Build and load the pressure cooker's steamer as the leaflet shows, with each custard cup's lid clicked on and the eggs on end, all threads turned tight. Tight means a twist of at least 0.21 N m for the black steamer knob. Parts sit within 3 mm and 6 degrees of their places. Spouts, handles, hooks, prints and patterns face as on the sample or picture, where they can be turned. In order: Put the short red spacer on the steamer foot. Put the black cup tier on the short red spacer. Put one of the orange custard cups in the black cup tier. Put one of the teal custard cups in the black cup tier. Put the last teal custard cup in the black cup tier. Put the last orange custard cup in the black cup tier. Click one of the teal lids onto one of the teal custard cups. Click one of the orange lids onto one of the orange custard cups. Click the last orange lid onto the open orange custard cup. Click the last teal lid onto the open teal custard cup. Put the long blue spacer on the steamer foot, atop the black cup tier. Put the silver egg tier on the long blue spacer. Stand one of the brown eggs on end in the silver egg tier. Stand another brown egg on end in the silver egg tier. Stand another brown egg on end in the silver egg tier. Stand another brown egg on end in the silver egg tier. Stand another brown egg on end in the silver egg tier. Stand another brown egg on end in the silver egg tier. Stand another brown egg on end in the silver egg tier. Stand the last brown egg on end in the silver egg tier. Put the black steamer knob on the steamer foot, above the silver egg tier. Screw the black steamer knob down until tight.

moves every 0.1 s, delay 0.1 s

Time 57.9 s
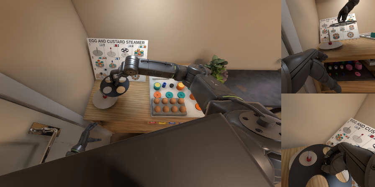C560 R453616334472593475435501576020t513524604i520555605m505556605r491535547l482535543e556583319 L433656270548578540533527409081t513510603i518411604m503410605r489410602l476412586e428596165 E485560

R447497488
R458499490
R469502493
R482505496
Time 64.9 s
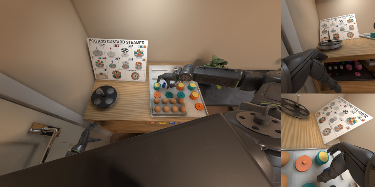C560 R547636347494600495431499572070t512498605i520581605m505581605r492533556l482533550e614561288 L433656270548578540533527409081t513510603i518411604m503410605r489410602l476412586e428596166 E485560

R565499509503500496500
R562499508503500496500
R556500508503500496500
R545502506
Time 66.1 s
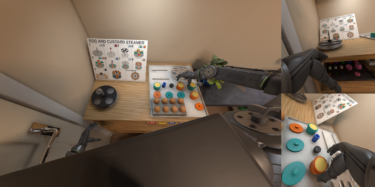C560 R576638352500600500431500572070t512498605i520581605m505581605r492533556l482533550e619555279 L433656270548578540533527409081t513510603i518411604m503410605r489410602l476412586e428596166 E485560

hold
hold
R498500499
R497500499
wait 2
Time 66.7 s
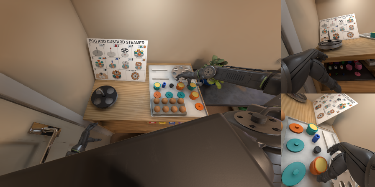C560 R576639352500600500431500572070t512498605i520581605m505581605r492533556l482533550e619556280 L433656270548578540533527409081t513510603i518411604m503410605r489410602l476412586e428596166 E485560

hold
R500507499
R501515498
R501520498
R501520498t500503500i500496500m500497500
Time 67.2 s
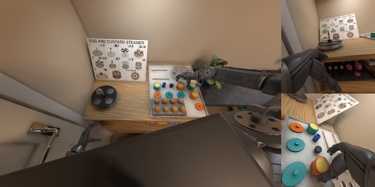C560 R576643352500600500431500572070t512498605i520581605m505581605r492533556l482533550e619557281 L433656270548578540533527409081t513510603i518411604m503410605r489410602l476412586e428596166 E485560

R500516499t500505500i500494500m500495500
R500511499i500494500m500495500
Rt500504500i500494500m500495500
Rt500504500i500494500m500495500
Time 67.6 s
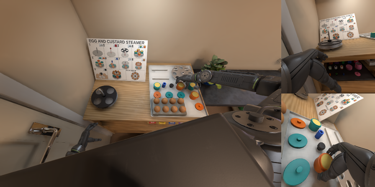C560 R576647351500600500431500572060t512503605i520574605m505576605r492533556l482533550e618559282 L433656270548578540533527409081t513510603i518411604m503410605r489410602l476412586e428596166 E485560

Rt500504500i500494500m500495500
Rt500504500i500499500m500495500
Rt500504500i500501500m500495500
Rt500499500m500495500
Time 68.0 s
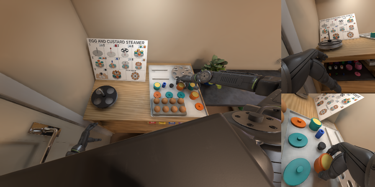C560 R576648351500600500431500572051t512506605i520570605m505570605r492533556l482533550e618559282 L433656270548578540533527409081t513510603i518411604m503410605r489410602l476412586e428596166 E485560

Rt500504500i500497500m500498499r500500499
Rt501509500i500494500m500497499r500500498l500500498
Rt501514499i499493500m500496499r500500497
Rl501500498
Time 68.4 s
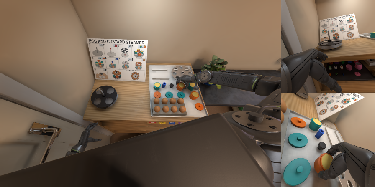C560 R576648351500600500431500572048t513508605i520568605m505569605r492533555l482533549e618559282 L433656270548578540533527409081t513510603i518411604m503410605r489410602l476412586e428596166 E485560

Rt500513499i499493500m500493499r500500497l501501498
R499497499
R499489499r500500498l500500498
R496479499i500493499r500500498l500500498
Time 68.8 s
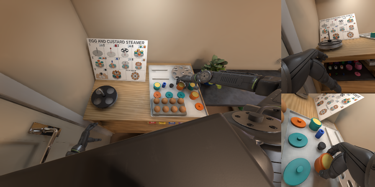C560 R576647351500600500431500572046t512509604i520567606m505568605r492533551l483533546e618559282 L433656270548578540533527409081t513510603i518411604m503410605r489410602l476412586e428596166 E485560

R486468496500498500500
R473463492500496500500r500500498l500500498
R457466489500494500500
R446475487500493500500
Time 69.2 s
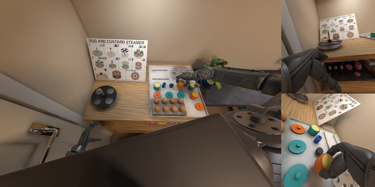C560 R570637350500600500429500570045t512509605i520567605m505567605r492533549l482533544e619555280 L433656270548578540533527409081t513510603i518411604m503410605r489410602l476412586e427596166 E485560

R438486486500492500500r500501499l500501499
R436493485500492500500e489511521
R435497484500492500500e486512525
R436497484500492500500
